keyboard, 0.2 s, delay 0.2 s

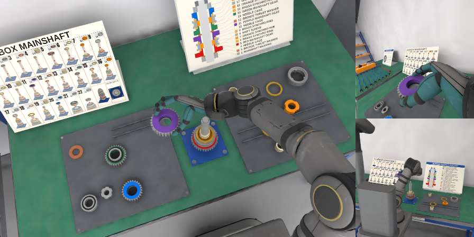R -66 733 327, -71 50 -50, -62 -10 78, 67, tips 12 1 105, 18 75 106, 2 88 105. Base. Camera 983, -5 91 42, 100 5 0

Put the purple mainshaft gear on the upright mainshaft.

> d33 f6 w9 e1 x15 thumb 2 -1 0 index -1 1 0 middle 2 -1 0
